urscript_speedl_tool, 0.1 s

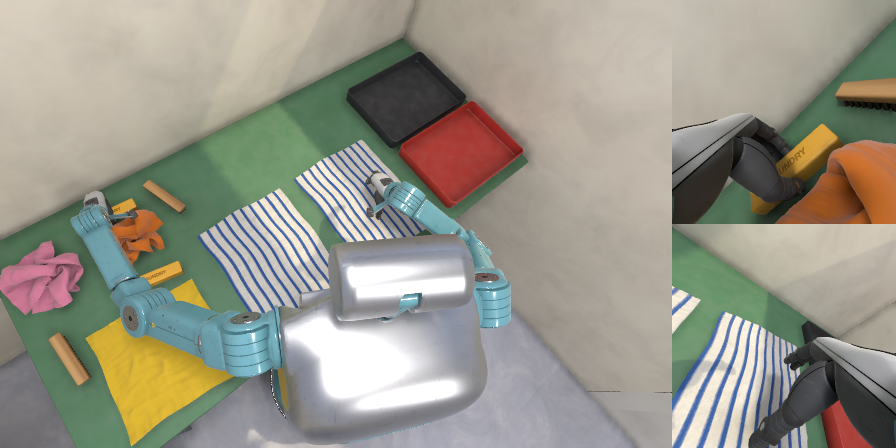R 245 1001 522, 0 100 0, -19 0 98, 96, tips 15 -12 123, 21 106 124, 4 106 125. L -539 1114 477, -5 100 7, 57 9 -82, 33, tips 15 -20 124, 21 -68 126, 4 -69 125. Base. Camera 1939, 12 91 39, 99 -13 0

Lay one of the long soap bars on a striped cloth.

speedl(in_tool([0.000, 0.000, 0.000, 0.00, 0.00, 0.00]), a=5) # right
rq_move(0) # right
set_thumb([0.000, 0.000, 0.000]) # right
set_index([0.000, 0.000, 0.000]) # right
set_middle([0.000, 0.000, 0.000]) # right
speedl(in_tool([0.000, 0.000, 0.000, 0.00, 0.00, 0.00]), a=5) # left
rq_move(210) # left
set_thumb([0.000, 0.000, 0.000]) # left
set_index([0.000, 0.000, 0.000]) # left
set_middle([0.000, 0.017, 0.003]) # left
set_base([0.000, 0.000, 0.00])
